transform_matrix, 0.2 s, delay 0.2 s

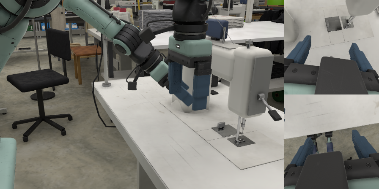R 388 -184 183, 0 0 -100, 0 -100 0, 94. L 485 -14 119, 68 -25 -69, -35 -94 0, 94. Camera 99 -682 390, 33 88 -34, 94 -35 0
right matrix: 1.000 0.001 0.000 0.388 0.001 -1.000 0.001 -0.184 0.000 -0.001 -1.000 0.183; gripper: 0.094
left matrix: 0.648 -0.348 0.678 0.485 -0.237 -0.937 -0.255 -0.014 0.724 0.004 -0.690 0.119; gripper: 0.094

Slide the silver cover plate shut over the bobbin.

right matrix: 1.000 0.001 0.000 0.388 0.001 -1.000 0.000 -0.184 0.000 0.000 -1.000 0.183
left matrix: 0.651 -0.348 0.675 0.470 -0.239 -0.938 -0.253 -0.010 0.721 0.004 -0.693 0.130
